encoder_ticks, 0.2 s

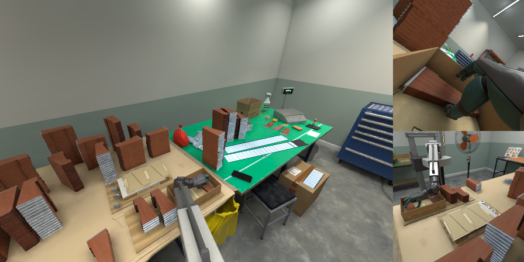R joints 29 69 171 -76 -68 105, 551 -493 50, -12 -53 -84, -18 -82 54, 68, tips 14 6 122, 24 89 123, 6 89 123, -9 32 79, -18 32 70. Torso joints 696. Base. Camera 19 106 904, 63 -62 -48, -70 -71 0
2377,2828,171,1183,1273,3247,68,14,6,122,24,89,123,6,89,123,-9,32,79,-18,32,70,696,0,0,2048

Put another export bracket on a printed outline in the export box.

2387,2830,175,1181,1282,3243,67,15,7,122,24,89,123,6,89,123,-9,31,78,-18,32,70,696,0,0,2048
